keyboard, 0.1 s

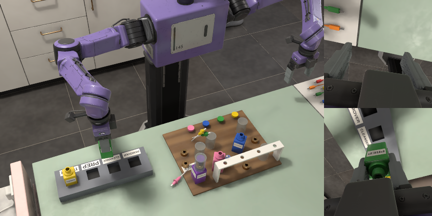R -185 927 715, 1 100 1, 22 0 -98, 39. L 561 990 1110, 0 100 0, -91 0 -41, 94. Base. Camera 1971, 0 73 68, 100 0 0

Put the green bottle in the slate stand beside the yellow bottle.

R> a9 f18 s3 q1 x38
